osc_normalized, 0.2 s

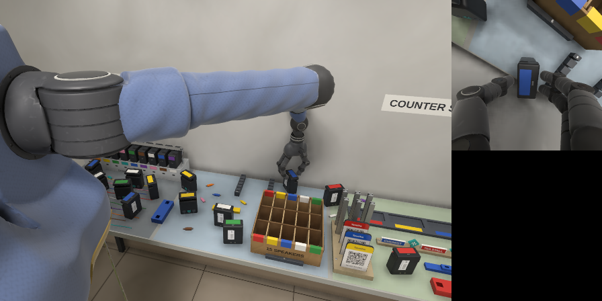R 780 -762 105, 0 1 -100, -28 96 1, 50, tips 0 -37 176, 15 35 178, -15 36 178. Base. Camera -378 -494 923, 86 4 -51, 4 -100 -1

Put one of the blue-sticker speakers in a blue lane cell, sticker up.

[0.001, 0.004, -0.023, 0.000, 0.000, 0.000, 0.35, 0.000, 0.000, 0.000, 0.000, 0.000, 0.000, 0.000, 0.000, 0.000, 0.000, 0.000, 0.000]
